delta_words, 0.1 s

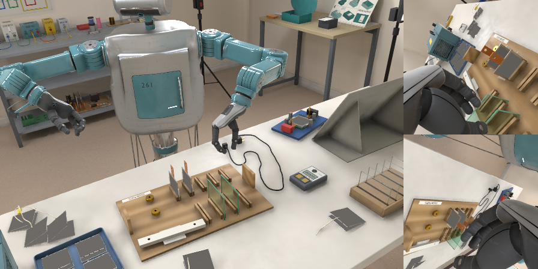R -427 514 956, 55 43 -72, 59 41 69, 22, tips 15 29 125, 24 65 125, 6 66 125. L 48 601 955, 11 97 -23, 90 0 44, 22, tips 15 -29 124, 24 -66 125, 6 -66 125. Base. Camera 785, -3 50 87, 100 6 0

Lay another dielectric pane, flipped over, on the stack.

R right 0 close 1t500500500i500500500m500500500 L left 1 down 3 near 2 open 1t500499500i499499500m501500500 B500500500
